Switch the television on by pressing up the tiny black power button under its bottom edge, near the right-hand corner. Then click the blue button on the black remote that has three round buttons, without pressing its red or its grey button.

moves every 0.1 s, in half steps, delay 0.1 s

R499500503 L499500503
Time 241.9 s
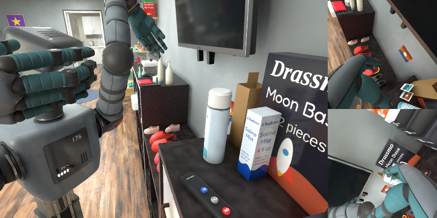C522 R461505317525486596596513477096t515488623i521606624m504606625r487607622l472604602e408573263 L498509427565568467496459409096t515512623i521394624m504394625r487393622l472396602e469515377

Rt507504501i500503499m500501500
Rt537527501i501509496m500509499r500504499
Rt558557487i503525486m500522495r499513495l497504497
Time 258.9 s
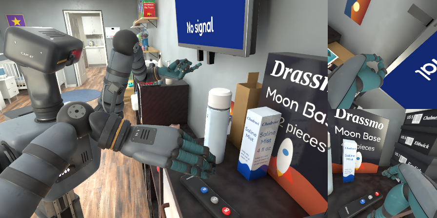C522 R509562332550582529584461463096t515488623i521602626m504606625r488607621l472604602e435564275 L524524449559424474420440494000t533427601i528391622m505461568r490463559l478463555e469508406

Lt487563512i495503502m499437542r498435554l493453551
Lt489544499m499449517r499438528l492431528
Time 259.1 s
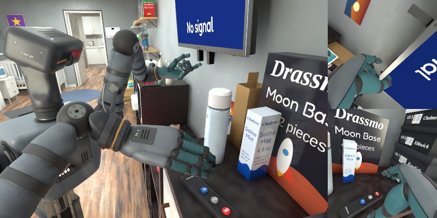C522 R509562332550582529584461463096t515488623i521602626m504606625r488607621l472604602e435564275 L524524449559424474420440494031t526466625i524393624m505447609r489462595l479467575e469508406

Lt494522496m499473502r500463505l496449505
Lt497511497m500490499r500485498l499474493
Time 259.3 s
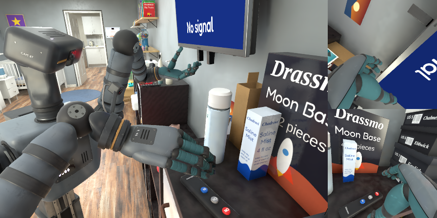C522 R509562332550582529584461463096t515488623i521602626m504606625r488607621l472604602e435564275 L524524449559424474420440494087t518501626i521394624m504404627r488410624l473423610e469508406

Lm500496499r500491498l500491495
Ll500495497
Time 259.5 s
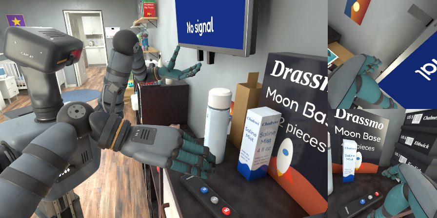C522 R509562332550582529584461463096t515488623i521602626m504606625r488607621l472604602e435564275 L524524449559424474420440494096t516510624i521394624m504395626r488399623l472400605e469508406

Lr500497500
hold
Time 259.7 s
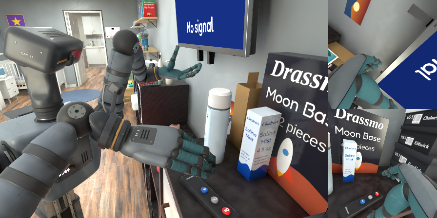C522 R509562332550582529584461463096t515488623i521602626m504606625r488607621l472604602e435564275 L524524449559424474420440494096t515512623i521394624m504394625r488394621l472398604e469508406

hold
hold
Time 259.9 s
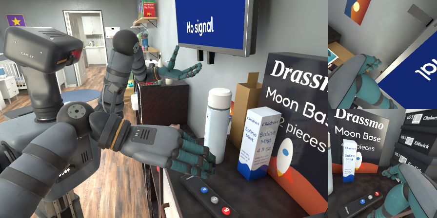C522 R509562332550582529584461463096t515488623i521602626m504606625r488607621l472604602e435564275 L524524449559424474420440494096t515512623i521394624m504394625r488393622l472398604e469508406

hold
hold
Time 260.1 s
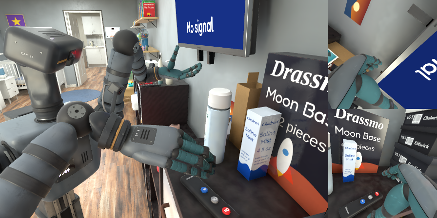C522 R509562332550582529584461463096t515488623i521602626m504606625r488607621l472604602e435564275 L524524449559424474420440494096t515512623i521394624m504394625r488393622l472398604e469508406

hold
hold
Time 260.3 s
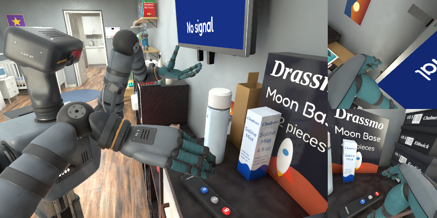C522 R509562332550582529584461463096t515488623i521602626m504606625r488607621l472604602e435564275 L524524449559424474420440494096t515512623i521394624m504394625r488393622l472398604e469508406

hold
hold
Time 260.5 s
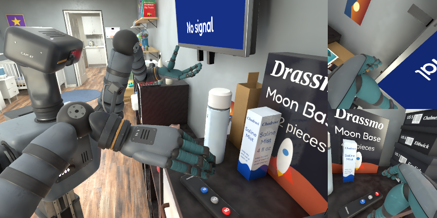C522 R509562332550582529584461463096t515488623i521602626m504606625r488607621l472604602e435564275 L524524449559424474420440494096t515512623i521394624m504394625r488393622l472398604e469508406

done
